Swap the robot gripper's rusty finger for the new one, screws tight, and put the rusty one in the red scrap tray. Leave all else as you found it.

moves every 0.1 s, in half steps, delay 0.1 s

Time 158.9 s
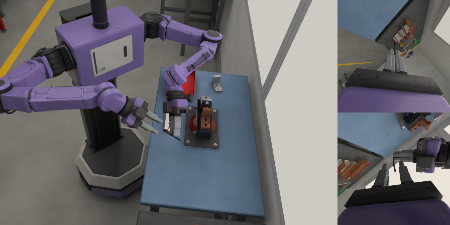C550 R505708410577564498535461585031e379675407 L522721410506564423554433448005e561697523

R534528498
R540534498
R537530498
R528522499 L500498500
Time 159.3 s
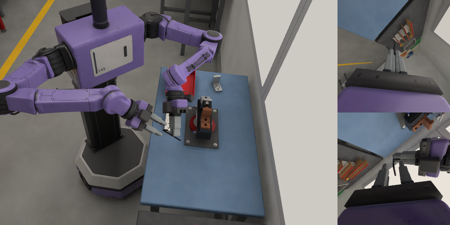C550 R510712409577564497535461585031e384675406 L522721410506564423554433448005e561697523

hold
hold
hold
hold
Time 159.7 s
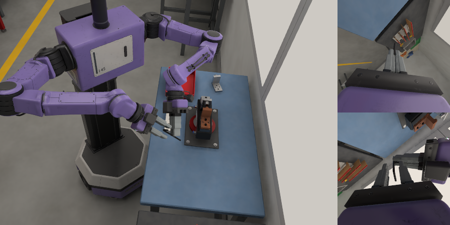C550 R514715409577564497535462585031e388675406 L522721410506564423554433448005e561697523

R500500500500500500470
hold
hold
hold
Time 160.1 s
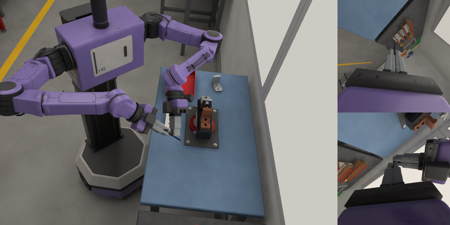C550 R514715409577564497535462585004e388675406 L522721410506564423554433448005e561697523

hold
hold
L500500500500500500521
hold
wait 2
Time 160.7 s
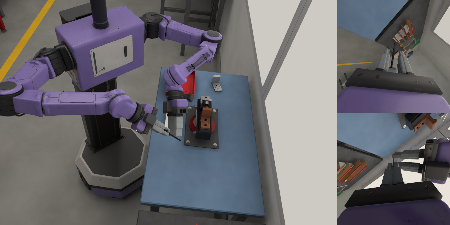C550 R514715409577564497535462585005e388675406 L522721410506564423554433448026e561697523

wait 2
B500500504
B500500515
B500500532
R504500504 L504500504 B500500548
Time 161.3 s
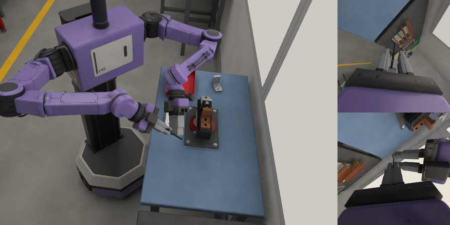C550 R516715411577564499533461586004e389675405 L525721412508564424555433450026e561697525

B500500560
R506500505500498500500 B500500568
L502500504 B500500572
B500500571
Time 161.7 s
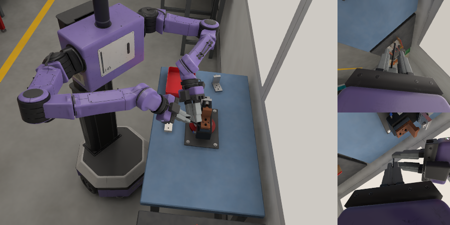C550 R536715428576564513516462591004e410675399 L544721430521564426563433460026e560697546

B500500565
B499500555
R499498499 B499500542
L497498497 B500500526
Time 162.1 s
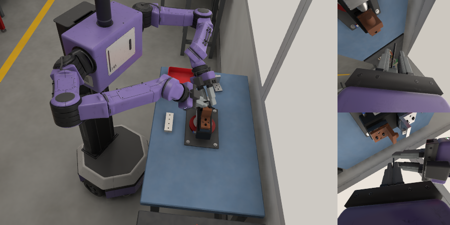C550 R552715448572564527500461592004e435675397 L560721452534564431569433472026e554697570

hold
R497500494500502500500 L498500493
hold
hold
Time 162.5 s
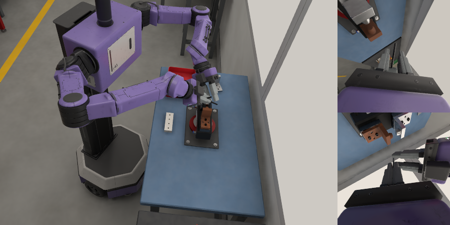C550 R554715451571564529497461592004e441675397 L562721455536564432570433475026e552697575

hold
hold
hold
L499500499
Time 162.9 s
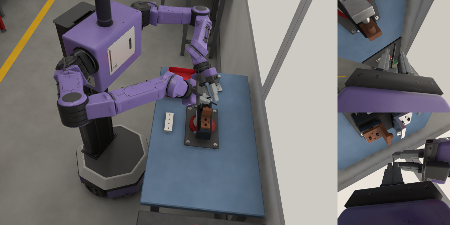C550 R554715451572564528498462592004e440675397 L561721455536564432570433474026e552697575

hold
hold
hold
R496496499 L496494507
R490492496502502504500 L494486516
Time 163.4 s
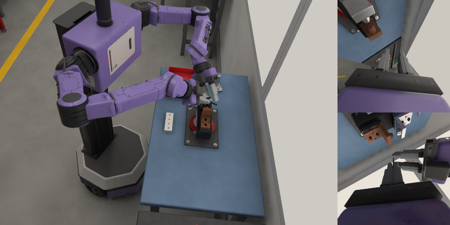C550 R554715451572564528498462592004e440675397 L561721455536564432570433474026e552697574

R487488494503508511500 L490478532504506493500
R488490492508514521500 L493476547509512484500
R493494493510524533500 L499480564517524469500
R498500493514532545500 L510488576523534453500
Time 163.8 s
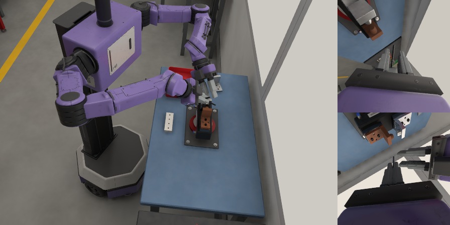C550 R552714450569567527503460591004e439673397 L560718459536564432567431471026e552695578

R505506494514540553500 L523500582531546439500
R510510495514546556500e563456549 L533512586540556429500
R512510495511550556500e571456559 L538518586546560423500
R512512495507554555500e574462564 L541522586548562420500
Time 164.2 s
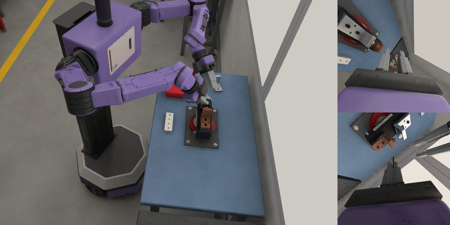C550 R553714449553582521534457584004e447666403 L563717472541562433533422447026e549692592

R511510494503554554500 L541522586548562420500
R510510495500556554500 L540522587550562421500
R510510495497556551500 L541520589553560421500
R511512497493554547500 L541520586554558422500
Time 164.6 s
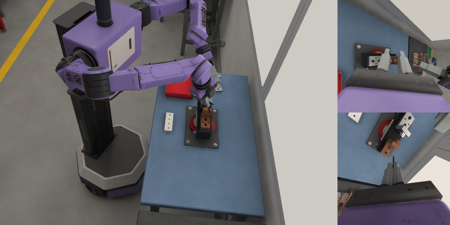C550 R555716447529595511570472566004e459660415 L570721487546561435474439425026e543690606

R508518497492548539500 L538520577550552429500
R508524497492538530500 L532518566545546438500
R504528496494526522500 L524512551534534453500
R503530497496516513500 L515508535524524468500
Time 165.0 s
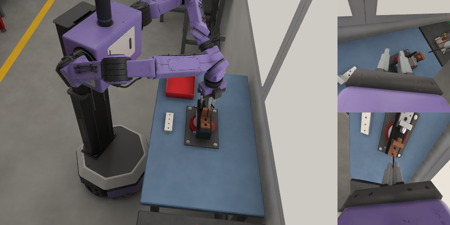C550 R556719447506600502590494542004e471659428 L577725501551559437433482428026e535691618

R500524497497508506500e513516504 L508504518513514482500
R499518499
hold
hold
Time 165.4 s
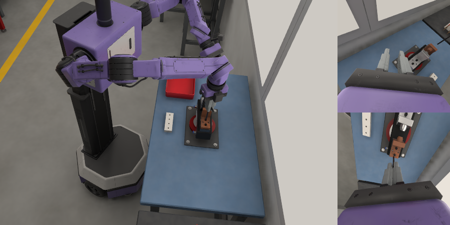C550 R557723447500600500593500536004e474661431 L579726505553557438424500435026e532692621

hold
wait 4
R501506499
R504514498500502500500
R507526498500504500500
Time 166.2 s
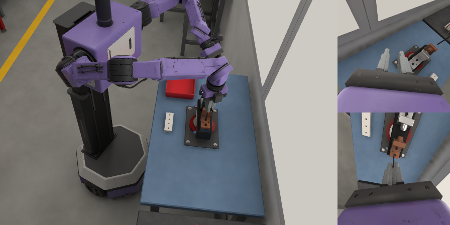C550 R557724447500600500593500536004e474662430 L579726505553558438424500435026e532692621

R508532497
R506532497
R503526497
R500518500
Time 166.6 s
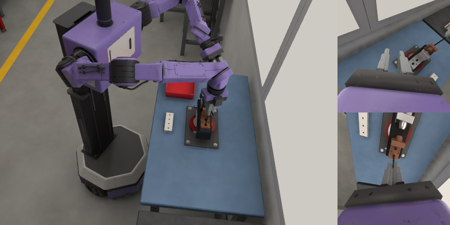C550 R558729446500600500594500534004e476664430 L579726505553558438424500435026e532692621

R500512500500496500500
R500508500500468500500
R500506500500440500500
R501502499500442500500e502518486
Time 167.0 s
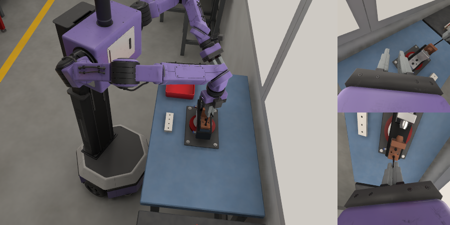C550 R558731446500600500592500538004e476665430 L578726505553557438424500435026e532692621

hold
hold
L500500500
hold
